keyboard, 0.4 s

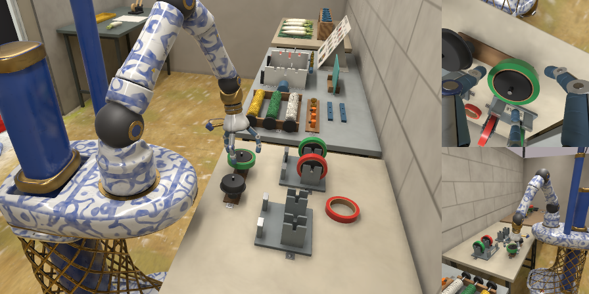R 72 644 962, 16 96 -21, 37 14 92, 110, tips 0 -63 147, 55 31 147, -55 32 146. Base. Camera 1505, 0 54 84, 100 -1 0

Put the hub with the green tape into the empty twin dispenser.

> a12 f2 w16 k17 l14 x26 thumb 0 12 0 index -12 -7 0 middle 13 -7 0
